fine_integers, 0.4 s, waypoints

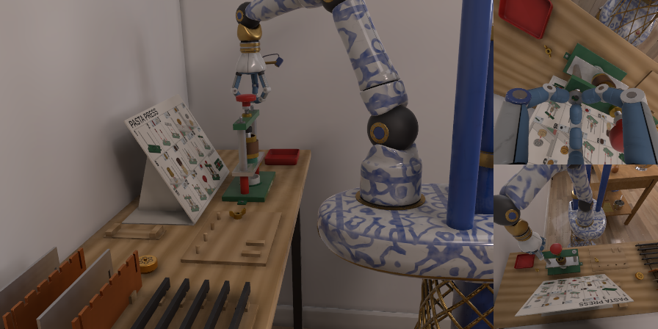R 427 -299 1039, 1 0 -100, 5 100 0, 18, tips 0 -19 133, 15 9 132, -12 7 132. Base. Camera 207 1108 1273, 17 -94 -29, -99 -16 -5
42745,-29883,103905,714,31343,-21,1758,0,-1861,13271,1534,895,13165,-1204,715,13161,0,0,0

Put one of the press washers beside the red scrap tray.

37847,-36595,99396,3457,31111,-74,267,0,-1632,13161,1163,696,12957,-875,516,12911,-4,4,-2
